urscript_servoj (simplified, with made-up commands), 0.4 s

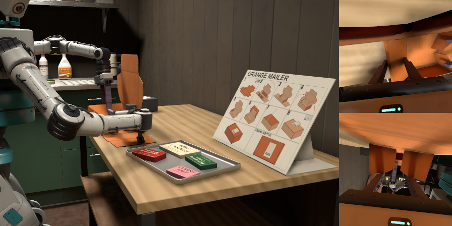R joints 22 51 -34 88 145 -65 84, 456 -141 910, 11 99 -4, -99 11 -1, 75. L joints 97 25 -101 91 102 -73 56, 478 51 885, -1 -18 -98, -12 -98 18, 58. Torso joints 321. Base. Camera -113 -1413 1169, 53 83 -19, 84 -54 0
right: servoj([0.3866, 0.8950, -0.5871, 1.5316, 2.5319, -1.1362, 1.4598])
right: rq_move(106)
left: servoj([1.6994, 0.4447, -1.7655, 1.5912, 1.7760, -1.2746, 0.9837])
left: rq_move(139)
set_torso([0.321])
set_base([0.000, 0.000, 0.0000])

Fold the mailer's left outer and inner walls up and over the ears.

right: servoj([0.3841, 0.8926, -0.5957, 1.5177, 2.5202, -1.1401, 1.4572])
right: rq_move(105)
left: servoj([1.7020, 0.3562, -1.8715, 1.5488, 1.7004, -1.3176, 1.0345])
left: rq_move(155)
set_base([0.000, 0.000, -0.0002])
